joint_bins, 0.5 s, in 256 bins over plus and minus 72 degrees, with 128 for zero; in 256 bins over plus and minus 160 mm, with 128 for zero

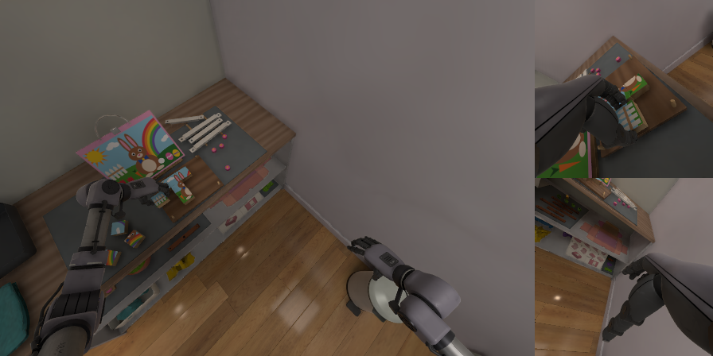R joints -50 51 133 29 -36 4, 260 -329 96, 0 0 -100, 86 52 0, 96, tips 15 -12 123, 26 105 124, 5 106 125, -16 106 122, -40 102 103. L joints 12 37 80 67 -73 -58, 488 447 69, 0 0 -100, -67 74 0, 46, tips 15 -15 124, 23 -76 125, 5 -76 125, -12 -43 55, -28 -40 51. Torso joints 600. Base. Head 1 64. Camera 221 1 832, 43 1 -90, 2 -100 0

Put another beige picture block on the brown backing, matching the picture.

128 128 128 128 128 128 255 128 128 128 128 128 128 128 128 128 128 128 128 128 128 128 132 124 118 126 130 120 82 128 128 128 128 128 128 128 128 128 128 128 128 128 128 128 128 128 128 128 128 128
